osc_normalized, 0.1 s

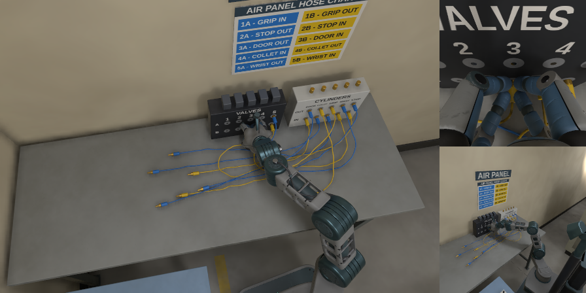R 754 -11 74, 72 -12 -69, -59 -62 -51, 11, tips 0 -15 157, 16 0 158, 0 15 157, -17 0 158. Base. Camera 176 331 1226, 43 -16 -89, -33 -94 1

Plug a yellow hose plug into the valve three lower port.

[0.005, -0.001, 0.001, 0.002, -0.008, 0.000, 1.00, 0.000, 0.000, 0.000, 0.000, 0.000, 0.000, 0.000, 0.000, 0.000, 0.000, 0.000, 0.000, 0.000, 0.000, 0.000]
